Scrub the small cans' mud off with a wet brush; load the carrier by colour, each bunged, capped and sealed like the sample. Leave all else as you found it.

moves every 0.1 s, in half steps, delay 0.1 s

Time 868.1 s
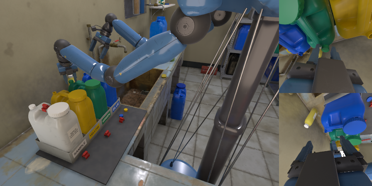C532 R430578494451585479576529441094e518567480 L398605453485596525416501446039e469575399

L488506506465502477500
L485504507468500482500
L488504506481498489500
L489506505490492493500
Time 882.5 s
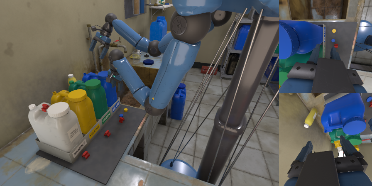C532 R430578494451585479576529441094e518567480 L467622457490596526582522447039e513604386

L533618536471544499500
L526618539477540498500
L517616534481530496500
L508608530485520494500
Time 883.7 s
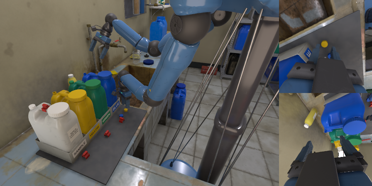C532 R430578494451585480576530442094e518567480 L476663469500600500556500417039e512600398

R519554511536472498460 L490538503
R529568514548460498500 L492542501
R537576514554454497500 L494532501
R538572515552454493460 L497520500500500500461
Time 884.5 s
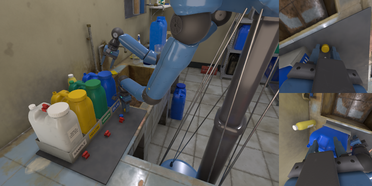C532 R444600499458590508591542506046e530583472 L475672469500600500556500417034e510599400

R492506501
hold
hold
R494504501500500500500
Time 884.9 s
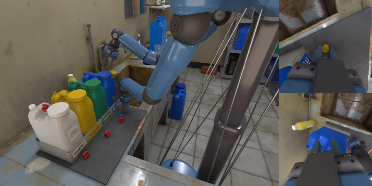C532 R443600499458591508591541506038e530583472 L475672469500600500556500417026e510599400

hold
hold
R492504501
hold
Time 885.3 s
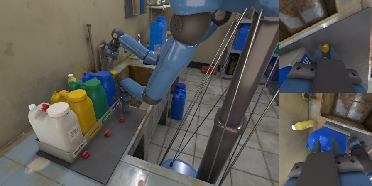C532 R444600499458590508591541507038e530583472 L475672469500600500556500417026e510599400

hold
hold
hold
hold
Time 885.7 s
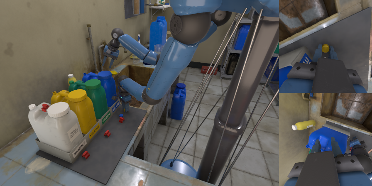C532 R444600499458591508591541506038e530583472 L475672469500600500556500417026e510599400

hold
hold
hold
hold
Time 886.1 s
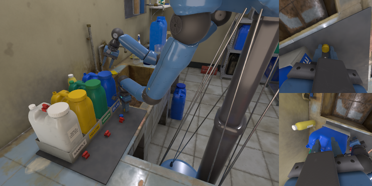C532 R444600499458591508591541506038e530583472 L475672469500600500556500417026e510599400

hold
hold
L496496499
L496482499
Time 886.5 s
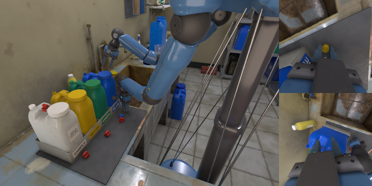C532 R444600499458591508591541506038e530583472 L475672469500600500556500417026e510599400

L497458498502500501500
L496432495503498502500
L494412488508490506500
L488396482514480508500
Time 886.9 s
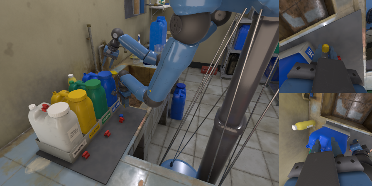C532 R443600499458591508591541506038e530583472 L475659469498600503557504418026e512601397

L480390473519466504500
L471390472524450500500
R493506500 L463392473528436495500
L456392476530428489500
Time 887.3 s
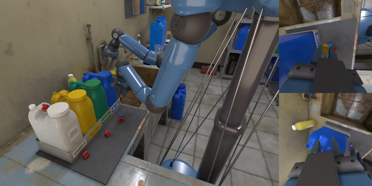C532 R444600499458590508591541507038e530583472 L471634463491598518579518441026e515604389

L450396477532426486500
R493504503 L445400477534422483500
L439408478534422480500
L435416480532422479500
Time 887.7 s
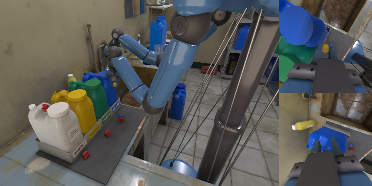C532 R444600499458590508591541506038e531584472 L461610458486592536599515499026e511603387

L432432481532422476500
L430446481530422472500
L430462481524422470500
L432476478521422468500
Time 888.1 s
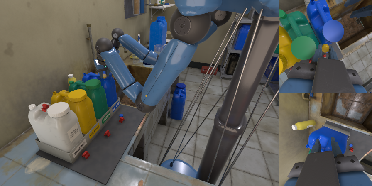C532 R444600499458590508591541506038e531584472 L447595453478586547582491556026e503601387

L435488478519422467500
L438496477519422467500
L439502476517420466500
L439504476516420464500
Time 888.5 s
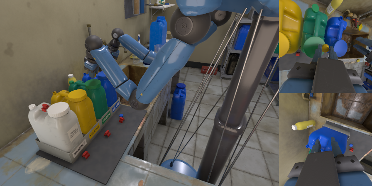C532 R444600499458591508591541506038e531584472 L434592448473585545532464588026e495598388

L439506476516420464500
L439508476516420467500
L440510474516422467500
L441512472516420467500
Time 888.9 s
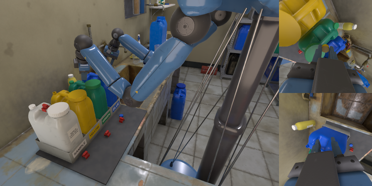C532 R444600499458590508591541506038e531584472 L422592442470588538466453582026e488594388

L444512472512420469500
L445512473512418469500
L445512473513418472500
L445514473511418474500
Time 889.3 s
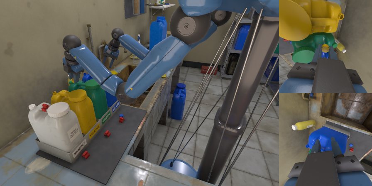C532 R444600499458590508591541506038e531584472 L410594436471591529417461539026e481590389

L445514470511416474500
L447514471510416475500
L448514470509416477500
L449514471508416479500
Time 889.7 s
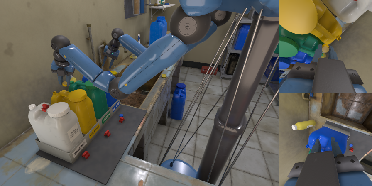C532 R444600499458590508591541506038e531584472 L400596429474594519405478477026e474584389

L451514472504418481500
L455512473503424482500
L465510480502444487500
L475508487500464493500
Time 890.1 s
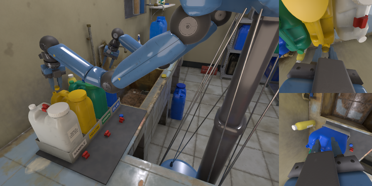C532 R444600499458590508591541506038e531584472 L391598423479597509432492427026e466577389

L485508494500482497500
L490504500
L493504503
hold
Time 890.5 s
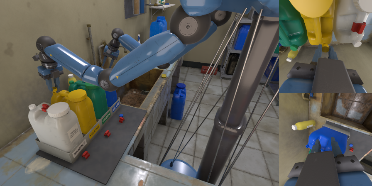C532 R444600499458591508591541506038e531584472 L390598421480598507441494419026e464575390

hold
hold
L489506502
L488506503
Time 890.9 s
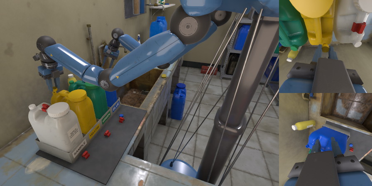C532 R444600499458591508591541506038e531584472 L390598421480598507441494419026e464575390

hold
hold
hold
L490508503498500496500
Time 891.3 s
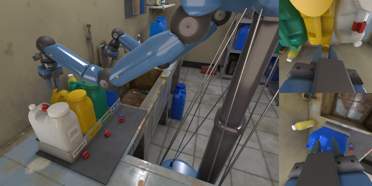C532 R444600499458591508591541506038e531584472 L389598422480598507441494419026e464574390

L489510505497500493500
L485514507497500488500
L481516509493502483500
L477518511494502481500
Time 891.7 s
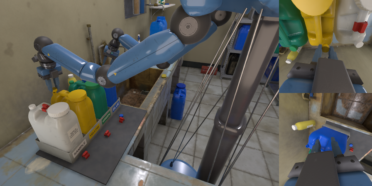C532 R444600499458590508591541506038e531584472 L389600422487599504441496419026e462571391

L476520512494500484500
L479522509495500486500
R494506501501498498500 L484524506497500490500
R508514499507490493500 L488524503499500494500
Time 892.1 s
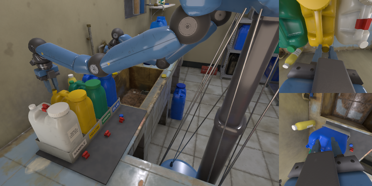C532 R444600499458591508591541507038e531584472 L386603424499600500440500420026e455560393

R527524493515478486500 L489522502498506496500
R552540486524458478500 L489516502498534499500
R574558479532442466500 L489516502500566497500
R582570468532430462500 L489516502500590497500
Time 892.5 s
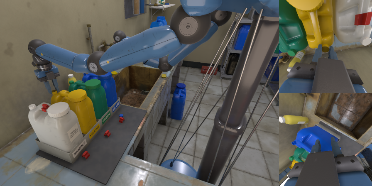C532 R454606496468594513590526534038e534587470 L386605424500600500427500431026e454558394

R580576457527424463500 L489516502500606497500
R565582441516428467500 L489516502500612497500
R545590424507436470500 L489516502500614497500
R522596415499456477500 L488516503500614497500
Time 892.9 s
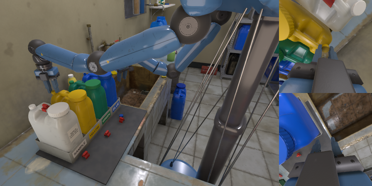C532 R471622485484597517561496579038e546596463 L386605424500600500400500504026e454558394

R503598411492476484500 L488518503501612496500
R488600410487496488500 L488518503501612496500
R480602414485514489500 L488518503500612497500
R475604425484530491500 L488518503500612497500
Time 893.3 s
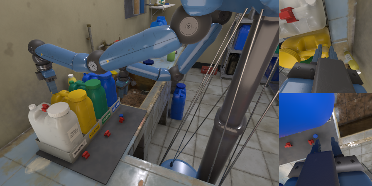C532 R473643465494599509549495587038e549598457 L386605424500600500437500578026e454557394

R473602439485538494500 L488518503500614497500
R475582460489536495500 L488518503500614497500
R479558478494526498500 L488518503500612497500
R484532491497514500500 L488518503500612497500
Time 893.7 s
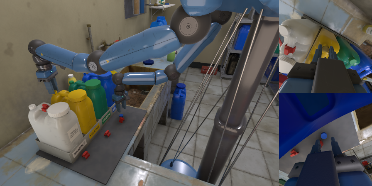C532 R470661454501600501569499573038e543594454 L386605424500600500518500598026e454557394

L489518505500612497500
R489508502 L489518505500612497500
L489516505500612497500
L489516505500614497500
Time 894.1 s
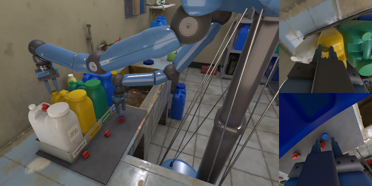C532 R469663453500600500571500570038e542594454 L386605424500600500586500552026e454557394

L489516505500614497500
L489516505500612497500
L489516505500612497500
L489516505500612497500
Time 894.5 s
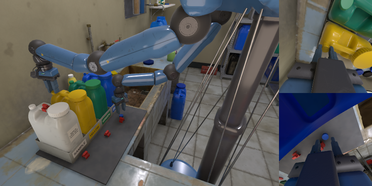C532 R469663453500600500571500570038e542594454 L386605424500600500595500469026e454558394

L489516505501614498500
L489516505501612498500
L490516503500610497500
L490516503501598496500
